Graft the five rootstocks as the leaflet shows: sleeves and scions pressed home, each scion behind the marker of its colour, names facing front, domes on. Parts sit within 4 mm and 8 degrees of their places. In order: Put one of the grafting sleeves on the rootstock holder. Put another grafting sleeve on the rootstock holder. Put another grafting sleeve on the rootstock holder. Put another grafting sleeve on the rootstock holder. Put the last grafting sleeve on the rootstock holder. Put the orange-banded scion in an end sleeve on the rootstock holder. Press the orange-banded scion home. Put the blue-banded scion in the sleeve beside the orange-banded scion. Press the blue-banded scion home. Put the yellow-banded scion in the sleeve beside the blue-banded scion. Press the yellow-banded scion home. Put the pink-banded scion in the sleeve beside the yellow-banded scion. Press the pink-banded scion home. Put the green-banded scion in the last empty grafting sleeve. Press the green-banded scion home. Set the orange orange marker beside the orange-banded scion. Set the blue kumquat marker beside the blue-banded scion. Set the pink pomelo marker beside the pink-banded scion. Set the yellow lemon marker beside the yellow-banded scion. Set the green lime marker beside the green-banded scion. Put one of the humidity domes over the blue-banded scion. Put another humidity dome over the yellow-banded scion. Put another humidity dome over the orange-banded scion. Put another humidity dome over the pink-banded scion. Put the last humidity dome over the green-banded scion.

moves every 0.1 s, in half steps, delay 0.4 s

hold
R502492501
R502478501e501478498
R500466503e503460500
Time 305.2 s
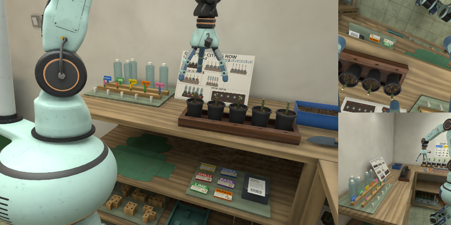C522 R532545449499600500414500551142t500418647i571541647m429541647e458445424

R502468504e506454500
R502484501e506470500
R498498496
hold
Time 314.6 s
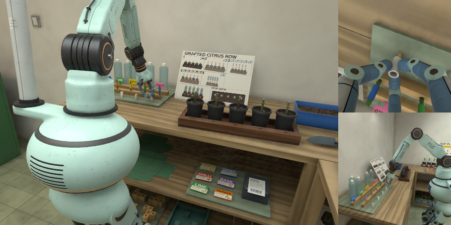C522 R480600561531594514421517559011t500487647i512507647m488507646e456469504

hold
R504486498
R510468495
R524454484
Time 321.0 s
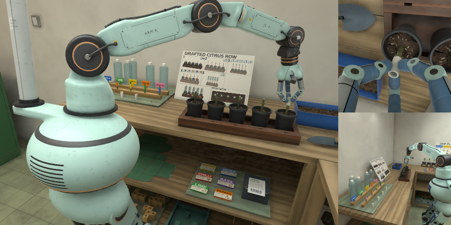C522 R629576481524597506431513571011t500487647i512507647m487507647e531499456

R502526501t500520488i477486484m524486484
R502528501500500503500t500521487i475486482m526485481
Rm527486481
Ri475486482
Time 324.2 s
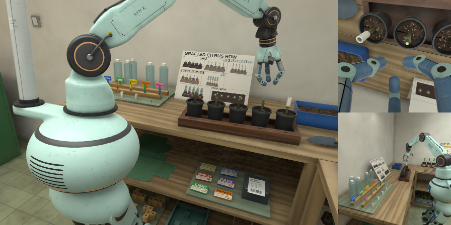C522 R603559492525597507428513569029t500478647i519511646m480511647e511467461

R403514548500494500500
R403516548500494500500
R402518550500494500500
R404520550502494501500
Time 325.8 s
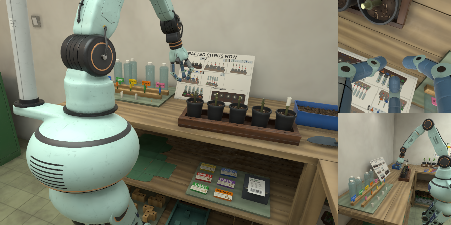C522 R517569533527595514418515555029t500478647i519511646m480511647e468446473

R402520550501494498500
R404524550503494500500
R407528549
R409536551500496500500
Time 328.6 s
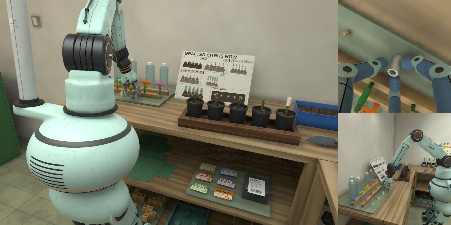C522 R459605569528594519413517545024t500480647i517510647m483510647e445474509

Rt500505500i496498500m505497500
Rt500500499i498499500m501500500
Rt500503498i496498498m505497497
Rt500506496i492495495m509495494
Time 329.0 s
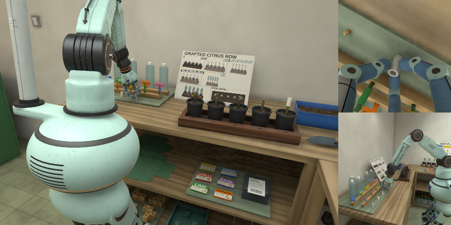C522 R459605569528594519413517545014t500485647i513508647m487507647e445474509

R500498500t500506498i493496496m508495495
R502492501t500504498i495498497m506497497
R502486501
R500478500
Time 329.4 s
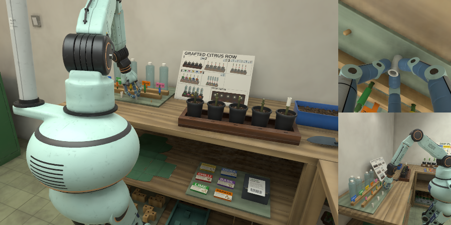C522 R459605569528594519413517545012t500486646i512507647m488507647e445474509

R500472500m505496497
R500472500
R501476498
R500486500
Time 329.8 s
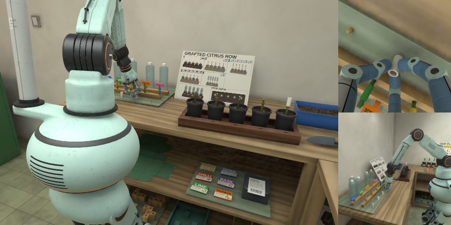C522 R459602569528594519413517545012t500486646i513507646m489507647e445472507

R500494500i494497497
Rt500504498m506496496
hold
R500498500t500505498
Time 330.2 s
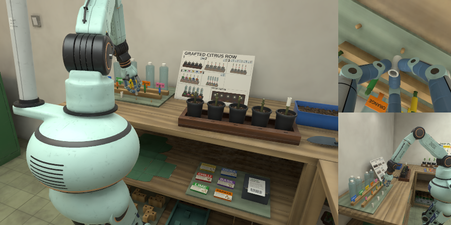C522 R459597569528594519413517545012t500486646i512507646m488507647e445469505

R503486497i493497497
R508470494m507496497
R523456488500502500500m507495497
R540446479
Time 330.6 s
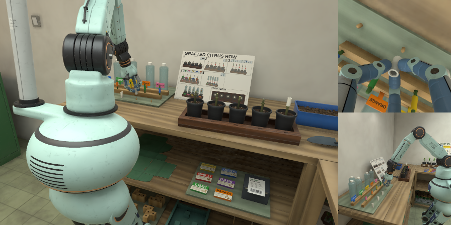C522 R459597569528594519413517545011t500486646i512507646m489507646e445469505

R560442467500502500500t500505498
R572440459500504500500i493497496
R580446456499504502500m508495496
R583452453499504502500t500506498
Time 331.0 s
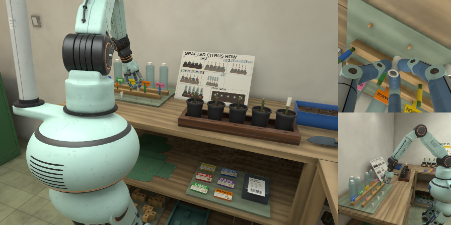C522 R464588567528594519413517546011t500486646i512507646m488507646e448463499

R586460453499504502500
R587464451500504500500
R590470451500506500500
R591474449
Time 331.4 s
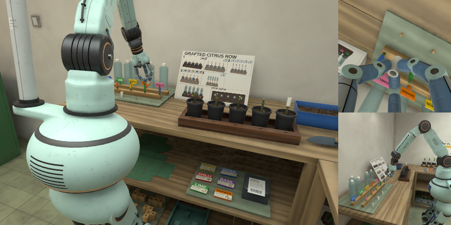C522 R481576557528594518414516548011t500486646i512506646m488506646e456453488

R593478448497506500500
R593480448497506500500
R593482448499506502500
R593482448500506500500
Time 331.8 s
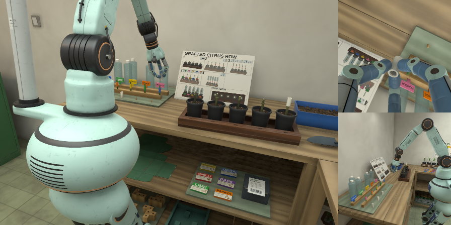C522 R500570547527595518415515551011t500487646i512507646m488507646e462448479

R593484448500506500500
R591484449
R593482448498504499500
R593480448498506499500
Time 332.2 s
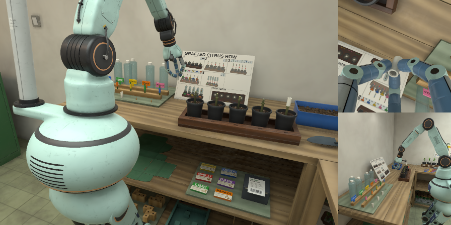C522 R520565535527595516417514555011t500487646i512507646m488507646e469446472

R590478448499506502500
R590478448499506502500
R591478447500506500500
R591480449500506500500
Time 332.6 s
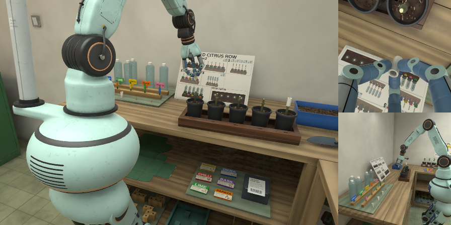C522 R540562524527595515419514557011t500487646i512507646m488507646e476447468

R593480448498506499500
R593484448498504499500
R593490448500504500500
R591498447500504500500
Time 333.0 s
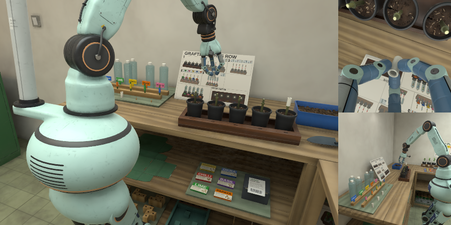C522 R560557513526596514422512561011t500487646i512507646m488507646e484449464

R591508447498504499500
R590516448500504500500
R586526453500504500500
R576536458498504499500
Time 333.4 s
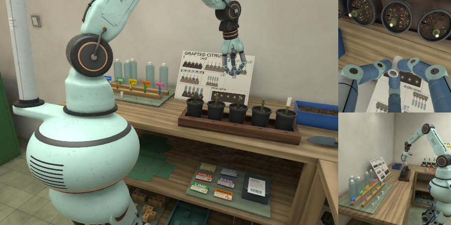C522 R581555502526596513423512563011t500487646i512507646m488507646e495454462

R557542467
R541544477
R525538487501502498500
R511530494
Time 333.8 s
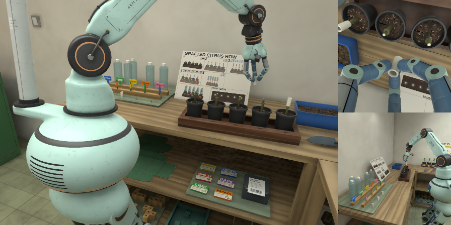C522 R599560492525596512425512565011t500487646i512507646m488507646e508464459

R503516497
hold
hold
R499500502
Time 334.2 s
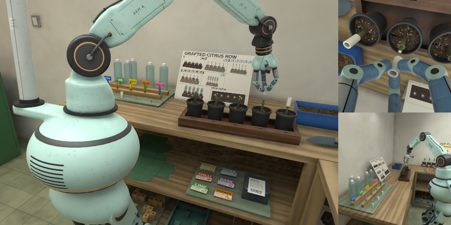C522 R605568488525596512426512566011t500487646i512507646m488507646e514471459

R497504500496500499500
R497508500493500496500
R497510500494500495500t500506497i494497498
R497508500
hold
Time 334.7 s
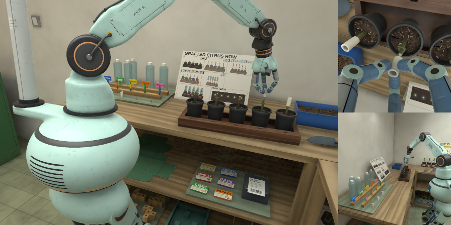C522 R605569488526596511426512566011t500487646i512507646m488507646e514471459

R500506500
R500510500t500506497i493497496m507494496
R500512500
R500512500
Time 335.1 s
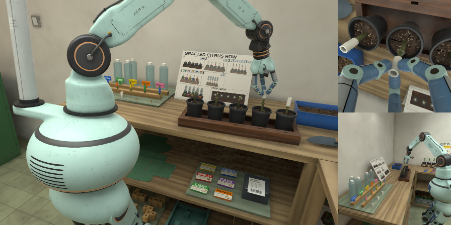C522 R605571488528596508426516565011t500487646i512507646m489507646e514470460

R500512500
R500512500
R500512500
hold
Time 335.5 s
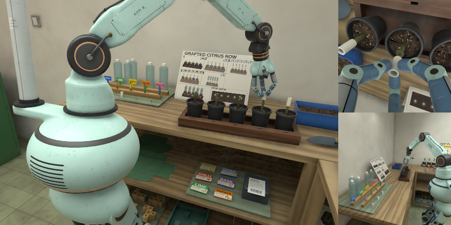C522 R605573488528596508426517565011t500487646i512507646m488507646e515471460

hold
hold
R500506500t500508496i491495495m510493494
R503512500t500515492i482491489m519488488
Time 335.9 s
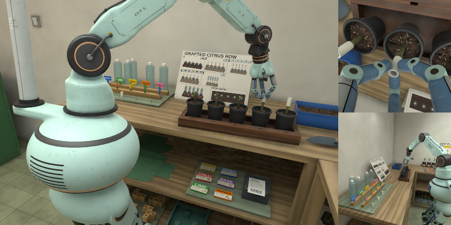C522 R605575488528596508426516565011t500487646i512507646m488507646e515472460

R503516500t500521487i475486482m526484480
R502522501i476487483
R502524501i477488484m527485480
R502526501499500502500i476487483
